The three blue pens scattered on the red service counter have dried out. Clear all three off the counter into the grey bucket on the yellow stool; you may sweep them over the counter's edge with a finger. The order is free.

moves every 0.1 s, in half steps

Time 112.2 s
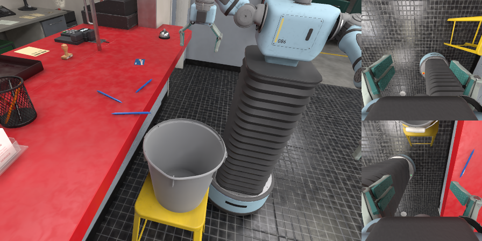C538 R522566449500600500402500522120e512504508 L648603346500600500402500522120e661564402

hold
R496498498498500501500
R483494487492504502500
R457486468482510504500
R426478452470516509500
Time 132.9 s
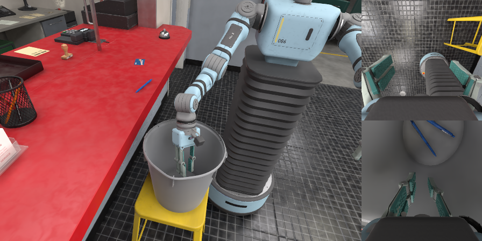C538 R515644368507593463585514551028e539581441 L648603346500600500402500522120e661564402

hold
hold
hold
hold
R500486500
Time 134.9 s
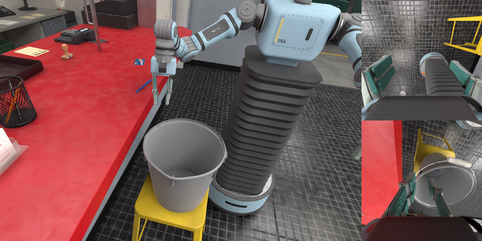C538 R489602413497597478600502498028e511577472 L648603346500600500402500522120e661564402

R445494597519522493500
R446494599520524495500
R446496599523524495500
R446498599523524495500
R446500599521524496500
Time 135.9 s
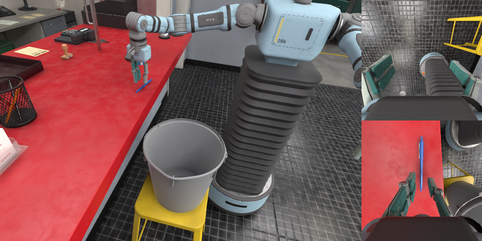C538 R465606456501600509593502462028e501559498 L648603347500600500402500522120e661564402

R496514509
hold
hold
hold
R502510499
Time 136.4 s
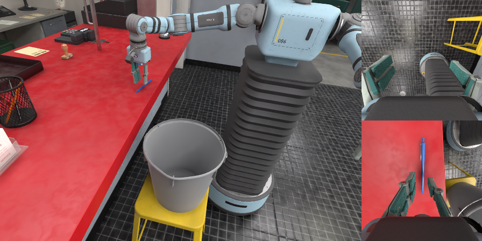C538 R464608457500600510593503462028e501559499 L648603346500600500402500522120e661564402

R502520499501502497500
R503526501
R500528500500500500495
R500522500
R502514499500500500488
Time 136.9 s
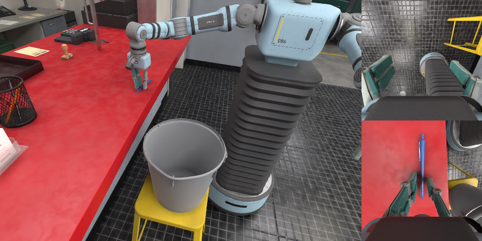C538 R464614457501599510592503462021e502562498 L648603346500600500402500522120e661564402

R502508499
R503508501
R503508501500500500484
hold
hold
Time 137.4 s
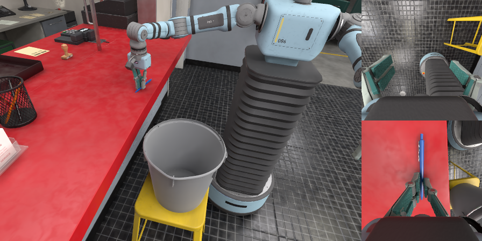C538 R464614458500600510592503461007e501562499 L648603347500600500402500522120e661564402

hold
R503498498
R503486498
R502466499
R501448502
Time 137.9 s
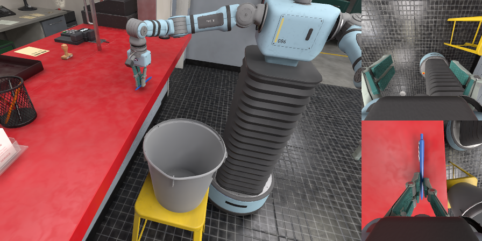C538 R464609457501600510592503461007e501561498 L648603346500600500402500522120e661564402

R501446502
R501458502
R501472502
R500488500
hold
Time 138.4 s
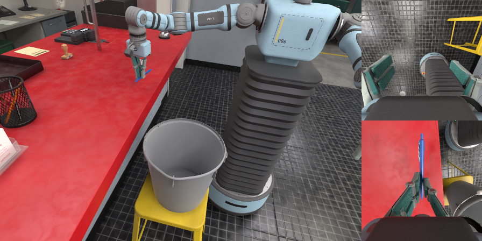C538 R464601457501600510592503461007e500557497 L648603346500600500402500522120e661564402

hold
R507500489
R517500471498498504500
R528502446493496511500
R536506421485496518500
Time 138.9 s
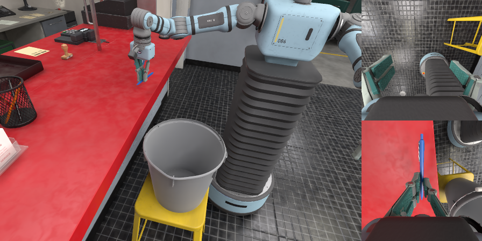C538 R468601449495600507592508463007e501561494 L648603346500600500402500522120e661564402

R540506408482496516500
R540504401478494511500
R539504399477494505500
R539504399477494497500
R543502398478494490500
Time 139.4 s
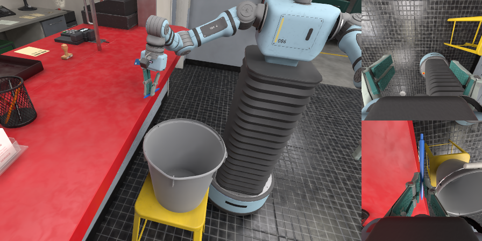C538 R479603422490599488594505466007e507573479 L648603346500600500402500522120e661564402

R547500401477494486500
R552496405481492484500
R555496410485492483500
R560496410489494486500
R561498411494496490500
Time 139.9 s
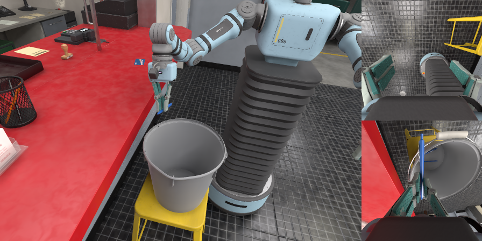C538 R493602397506597476595487472007e516575459 L648603346500600500402500522120e661564402

R563504415497496495500
R562516418500496500500
R559538424502496503500
R551558434501496506500
R539578448498496508500
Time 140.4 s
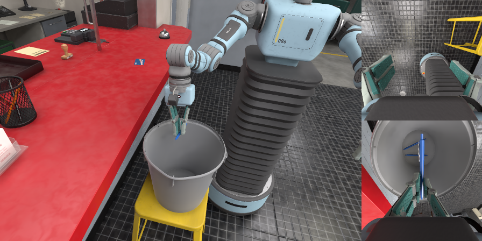C538 R508612377506597478596488476007e531573441 L648603346500600500402500522120e661564402

R527592464497496507500
R516602481493496504500
R507602493490496504500
R502596499489498502500
R500582500490498499521
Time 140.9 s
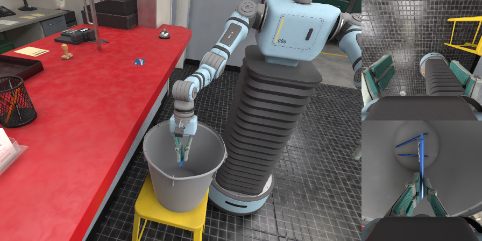C538 R511637373505596474597489479007e537580441 L648603346500600500402500522120e661564402

R499560503
R499536503496500500500
R498516501
hold
hold
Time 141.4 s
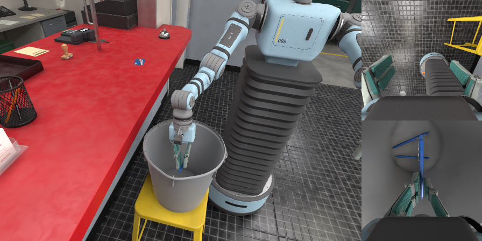C538 R511644373506596471597488480010e537581442 L648603346500600500402500522120e661564402

hold
hold
hold
hold
R501488502
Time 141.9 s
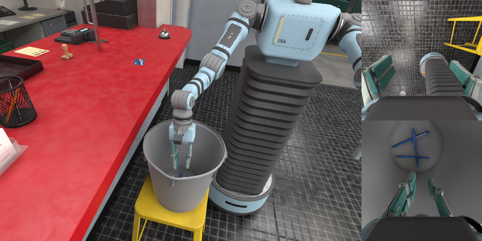C538 R511644373505596471597489480028e537582442 L648603346500600500402500522120e661564402

R500470500
R500444500
R501420502502500499506
R501406502
R500404500502500499528
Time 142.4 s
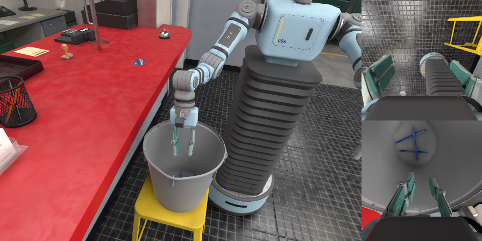C538 R511625373505596471597489480036e535581443 L648603346500600500402500522120e661564402

R500400500
R500404500501498497527
R500412500
R500424500502500499504
R502444499
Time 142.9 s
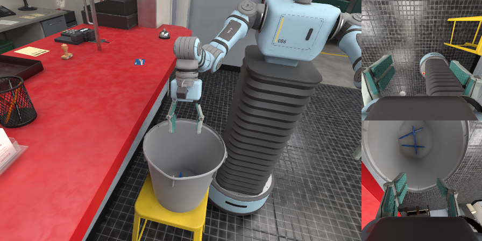C538 R511602373505595471597489480070e533573440 L648603346500600500402500522120e661564402

R502464499
R502482499
hold
hold
hold
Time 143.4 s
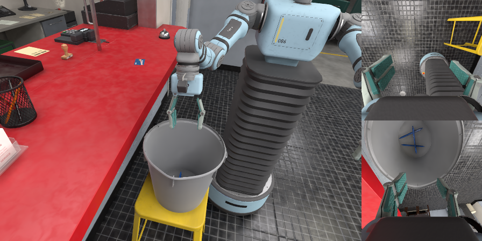C538 R511598373505596471597489480070e533570438 L648603346500600500402500522120e661564402

hold
hold
hold
hold
hold
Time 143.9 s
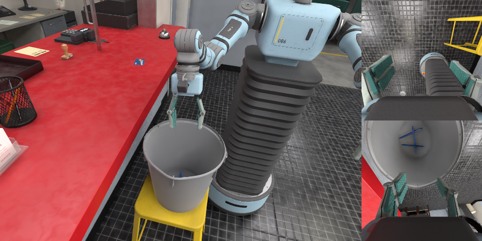C538 R511598373505596471597489480070e533569438 L648603346500600500402500522120e661564402

done
